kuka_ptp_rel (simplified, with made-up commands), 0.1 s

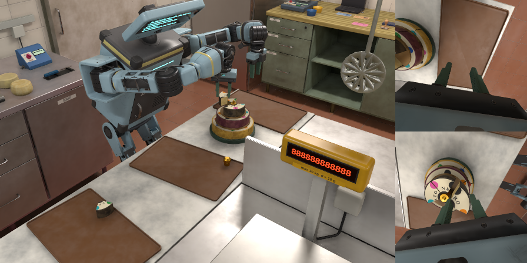R joints 121 -8 -82 77 97 -99 -33, 419 125 199, 0 0 -100, -87 -50 0, 40. L joints 120 71 -79 111 99 -106 41, 425 384 212, 0 0 -100, 1 100 0, 44. Torso joints 447. Base. Camera 1330 -1153 1003, -54 65 -54, 77 64 -1

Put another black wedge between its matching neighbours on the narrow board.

R: PTP_REL {A1 -0.15, A2 0.13, A3 -0.27, A4 0.45, A5 -0.38, A6 0.22, A7 0.21}
R: GRIP(37.5)
